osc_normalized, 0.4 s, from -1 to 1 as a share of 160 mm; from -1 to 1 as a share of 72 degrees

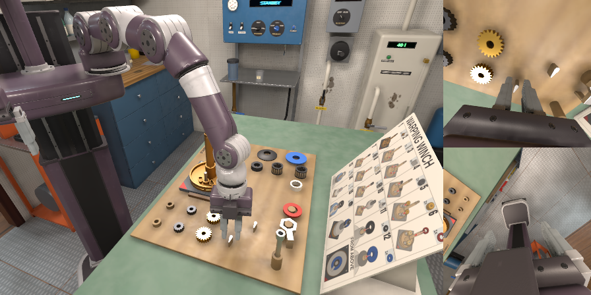R 344 -67 292, 0 0 -100, 0 -100 0, 94. L 560 323 40, 10 -9 -99, 61 80 -1, 22. Base. Camera 910 112 548, -74 41 -53, 50 87 -3

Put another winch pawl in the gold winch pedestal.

[0.000, 0.000, 0.000, 0.000, 0.000, 0.000, -1.00, 0.002, -0.001, -0.029, 0.000, 0.000, 0.000, 0.53, 0.000, 0.000, 0.000]
